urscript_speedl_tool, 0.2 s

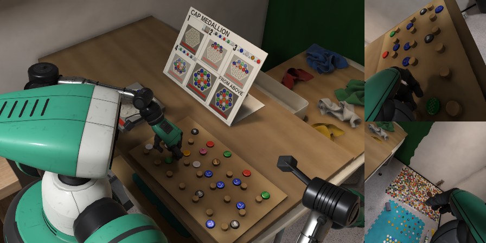R 297 689 410, 0 100 0, 82 0 57, 96, tips 15 -12 123, 21 106 124, 4 106 125, -13 107 122, -28 104 102. L -46 1026 882, -2 100 1, -84 -2 55, 23, tips 17 -20 106, 16 -73 108, 7 -44 74, -10 -41 66, -21 -39 59. Base. Camera 1914, 0 70 71, 100 0 0

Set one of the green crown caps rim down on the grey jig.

speedl(in_tool([0.000, 0.000, 0.000, 0.00, 0.00, 0.00]), a=5) # right
rq_move(0) # right
set_thumb([0.000, 0.000, 0.000]) # right
set_index([0.000, 0.000, 0.000]) # right
set_middle([0.000, 0.000, 0.000]) # right
set_ring([0.000, 0.000, 0.000]) # right
set_little([0.000, 0.000, 0.000]) # right
speedl(in_tool([0.026, -0.030, 0.008, 0.00, 0.00, 0.00]), a=5) # left
rq_move(193) # left
set_thumb([0.000, 0.000, 0.000]) # left
set_index([0.000, 0.000, 0.000]) # left
set_middle([0.000, 0.000, 0.000]) # left
set_ring([0.000, 0.000, 0.000]) # left
set_little([0.000, 0.000, 0.000]) # left
set_base([0.000, 0.000, 0.00])
